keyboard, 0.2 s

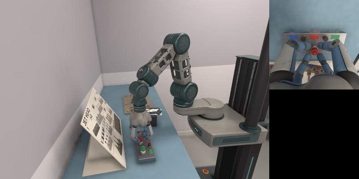R 4 501 627, 0 100 -1, -61 -1 -79, 32, tips 0 -25 157, 26 0 158, 0 26 158, -25 0 157. Base. Camera 568, -2 35 94, 100 6 0

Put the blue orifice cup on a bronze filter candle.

> d1 r16 w2 x1
